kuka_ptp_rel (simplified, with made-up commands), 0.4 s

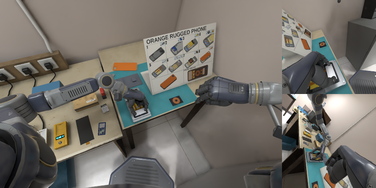R joints 92 69 -81 119 124 -67 -64, 348 -172 223, 23 40 -89, 11 90 43, 0, tips 21 44 80, 17 48 124, 6 43 74, -10 40 66, -22 39 60. L joints 51 63 -101 95 98 -52 -19, 382 40 32, -37 -22 -90, -47 88 -2, 26, tips 17 -17 124, 16 -73 125, 7 -44 67, -10 -42 59, -21 -40 54. Torso joints 554. Base. Head 6 56. Camera 101 7 604, 55 6 -83, 11 -99 0

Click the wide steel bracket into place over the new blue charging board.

R: PTP_REL {A1 -0.12, A2 0.07, A3 0.07, A4 -0.06, A5 0.03, A6 0.02, A7 0.07}
L: PTP_REL {A1 -0.04, A2 0.16, A3 0.33, A4 -0.06, A5 0.23, A6 -0.47, A7 -0.05}
L: GRIP(11.0)
L: SET_thumb({thumb_x 0.2, thumb_y -4.8, thumb_z -0.9})
L: SET_index({index_x -0.3, index_y 4.3, index_z -1.1})
L: SET_middle({middle_x 0.0, middle_y -0.2, middle_z -3.2})
L: SET_ring({ring_x 0.1, ring_y -0.9, ring_z -3.0})
L: SET_little({little_x -0.4, little_y -1.0, little_z -2.1})
